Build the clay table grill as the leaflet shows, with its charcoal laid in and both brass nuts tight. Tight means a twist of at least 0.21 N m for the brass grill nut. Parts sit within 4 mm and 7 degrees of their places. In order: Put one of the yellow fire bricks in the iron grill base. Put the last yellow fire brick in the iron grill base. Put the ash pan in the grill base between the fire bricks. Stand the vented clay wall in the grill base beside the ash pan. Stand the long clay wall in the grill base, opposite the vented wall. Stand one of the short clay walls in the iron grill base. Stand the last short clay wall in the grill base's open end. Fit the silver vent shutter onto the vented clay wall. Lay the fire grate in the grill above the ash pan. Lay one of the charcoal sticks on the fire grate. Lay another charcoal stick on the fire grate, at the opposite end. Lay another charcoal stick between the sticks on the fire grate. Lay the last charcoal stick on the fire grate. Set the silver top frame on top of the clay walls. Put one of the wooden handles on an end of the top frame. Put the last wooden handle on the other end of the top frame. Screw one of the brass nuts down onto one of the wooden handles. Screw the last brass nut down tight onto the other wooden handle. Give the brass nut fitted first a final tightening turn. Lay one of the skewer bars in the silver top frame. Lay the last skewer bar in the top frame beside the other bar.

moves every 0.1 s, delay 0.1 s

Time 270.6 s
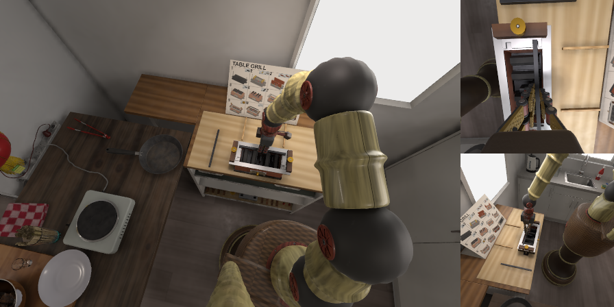C566 R539729357500600499518501598010e544568305

R500502499
R500504499
R501504499
R501503499
R501502498500500500500
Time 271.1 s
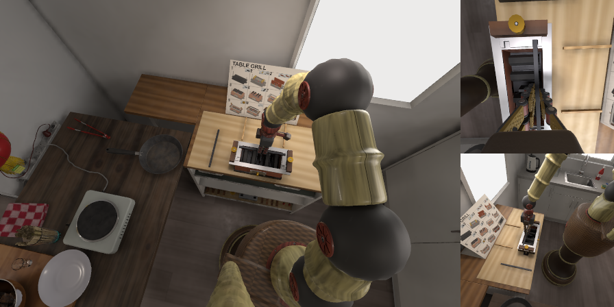C566 R539731357500600499518501598010e544570306

hold
hold
R500498498500500501510
R500498498500500501508
hold
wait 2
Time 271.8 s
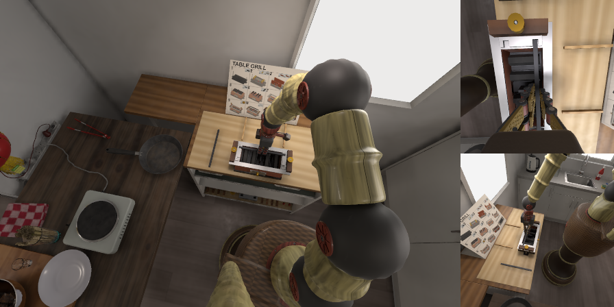C566 R539731356500600499518501598016e544570306

hold
R501498500
R501493500
R500487499500501500500
R494483500500504500500
